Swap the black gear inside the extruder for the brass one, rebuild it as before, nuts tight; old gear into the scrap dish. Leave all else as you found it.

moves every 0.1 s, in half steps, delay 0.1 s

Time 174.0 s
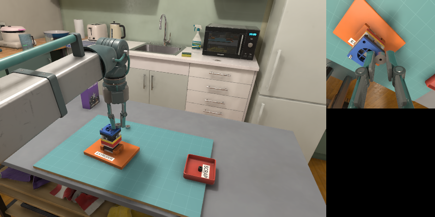C528 R468587392500600500597500526018e461532369

hold
hold
hold
hold
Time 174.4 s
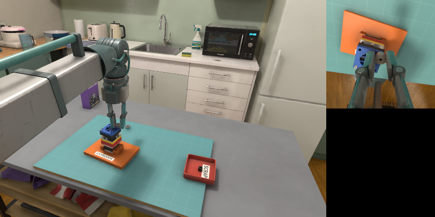C528 R468587392500600500600500491018e461532369

hold
R500500500500490500510
R500500500500474500500
R500500500500438500500
R500500500500400500500
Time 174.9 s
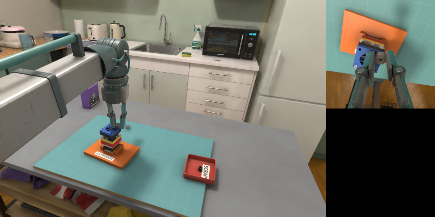C528 R468587392500600500600500499025e461532369

R500500500500372500500
R500500500500358500500
R500500500500354500500
R500500500500352500500
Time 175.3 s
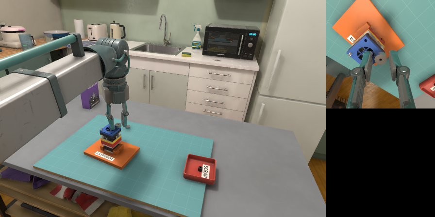C528 R468587392500600500584500554028e461532369

R500500500500352500500
R500500500500352500500
R500500500500352500500
R500500500500352500500
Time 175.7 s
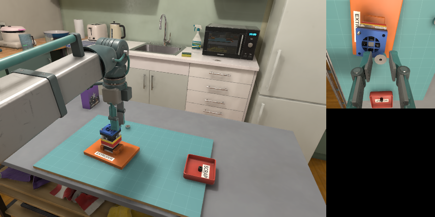C528 R468587392500600500507500600028e461532368

R500500500500352500500
R500500500500352500500
R500500500500352500500
R500500500500352500500
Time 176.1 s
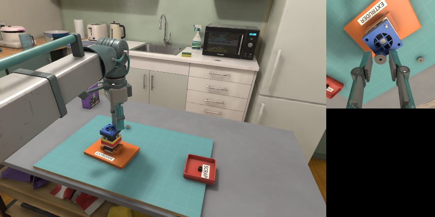C528 R468587392500600500432500573028e461532368

R500500500500352500500
R500500500500352500500
R500500500500352500500
R500500500500352500500
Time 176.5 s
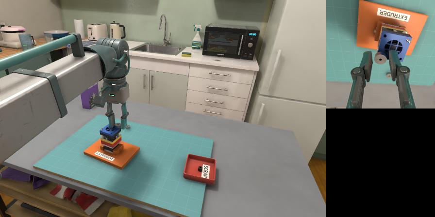C528 R468587392500600500400500500028e461532368

R500500500500352500500
R500500500500352500500
R500500500500350500500
R500500500500350500500
